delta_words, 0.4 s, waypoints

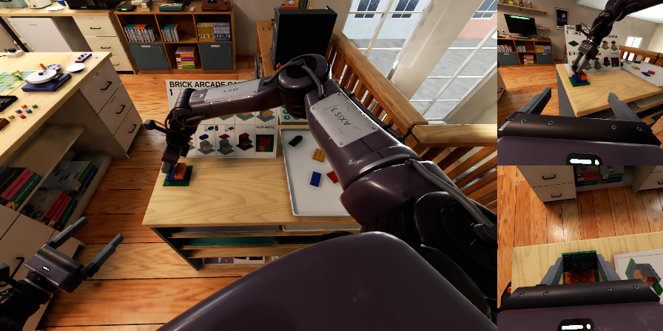R -290 532 440, -50 87 1, 0 0 100, 62. L -377 482 172, 36 19 91, 93 0 -37, 110. Base. Head -31 51. Camera 612, 0 78 63, 100 0 0

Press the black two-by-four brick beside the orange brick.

R right 1 down 5 near 4 tipaway 0 close 10 L right 0 tipaway 0 B500500500 E500500
